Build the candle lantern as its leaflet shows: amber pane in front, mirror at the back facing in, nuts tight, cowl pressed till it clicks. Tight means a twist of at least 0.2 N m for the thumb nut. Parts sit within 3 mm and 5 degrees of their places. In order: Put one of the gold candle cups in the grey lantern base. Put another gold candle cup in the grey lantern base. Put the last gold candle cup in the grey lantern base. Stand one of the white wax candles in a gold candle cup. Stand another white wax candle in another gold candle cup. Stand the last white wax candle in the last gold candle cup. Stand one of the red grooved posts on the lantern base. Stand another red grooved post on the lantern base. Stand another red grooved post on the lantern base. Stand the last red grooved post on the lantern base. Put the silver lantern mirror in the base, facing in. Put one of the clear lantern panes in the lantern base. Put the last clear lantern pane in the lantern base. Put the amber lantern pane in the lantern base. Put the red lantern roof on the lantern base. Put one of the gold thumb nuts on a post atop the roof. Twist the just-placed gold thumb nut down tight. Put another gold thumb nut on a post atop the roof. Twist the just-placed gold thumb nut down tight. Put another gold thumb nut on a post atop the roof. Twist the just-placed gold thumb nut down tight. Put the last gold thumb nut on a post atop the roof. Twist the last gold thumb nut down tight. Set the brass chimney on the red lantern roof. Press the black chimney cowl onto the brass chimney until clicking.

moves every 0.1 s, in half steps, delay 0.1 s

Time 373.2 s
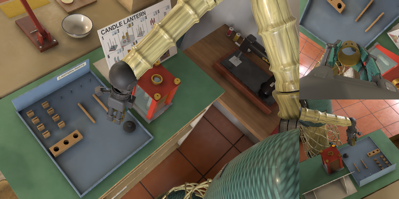C558 R506716364499600499539501592052e589595424

R564462574e600492537
R566462574e604498536
R566462574502502499500e605500532
R566464576e604504528
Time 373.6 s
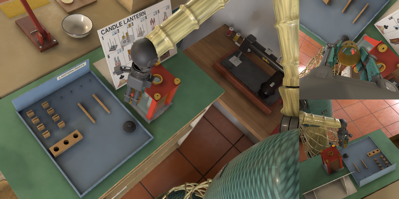C558 R520708381499600499539501592052e612593433

R566464574e607508525
R564466574e606514522
R563476571e598520520
R547508553e562524517
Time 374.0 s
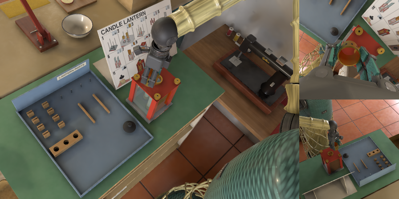C558 R535699399499600500540501592052e642596441

R525538531
R507538512
R500520502
R500506498
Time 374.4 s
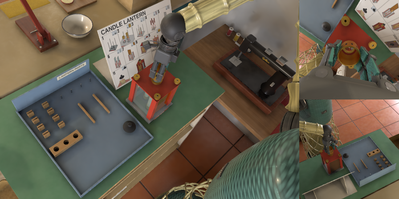C558 R540705405500600500540500592052e645599443

hold
hold
hold
hold
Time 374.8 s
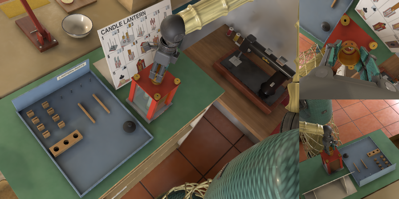C558 R541706405500600500540500592052e644599443

R500498498
hold
hold
hold
hold
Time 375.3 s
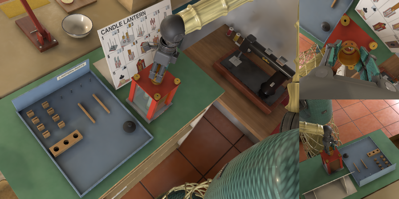C558 R540706405500600500540500592052e644599443

R500500498
R502506499500502498500
R503508497
R502510499
R502510499
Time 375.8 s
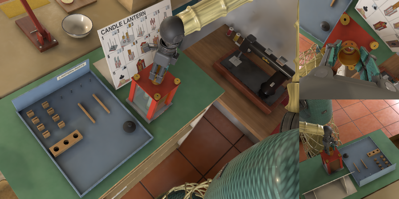C558 R541708405501600500541499591052e643599443

R500510498
R499508498
R499508498
R500510498
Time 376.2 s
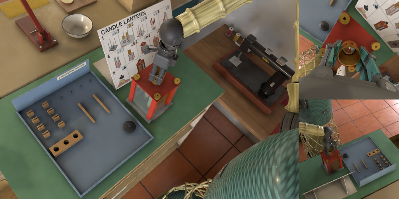C558 R541710405501600500541499591052e642600443

R500510500e497506503
R500508500e497508503
Re500504502
hold
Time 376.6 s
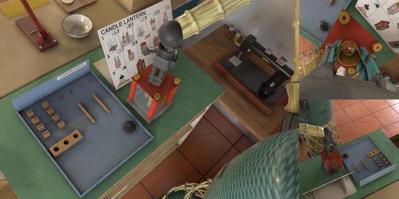C558 R541712405501600500541499591052e642601444

hold
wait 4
R499500498500500500513
hold
hold
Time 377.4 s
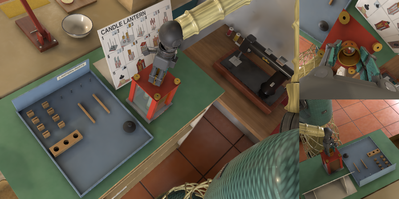C558 R541712405501600500541500591052e642601444

R500498500
hold
R500480500
R500456498500500500496
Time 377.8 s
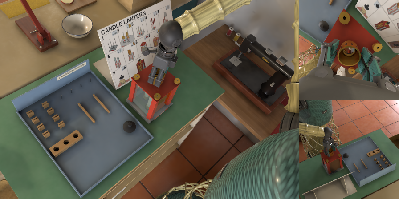C558 R541712405501600500541500591065e642600443

R492436484
R480428466500498500488e491466479
R462454445e458468479
R450496428500498498492e419472476
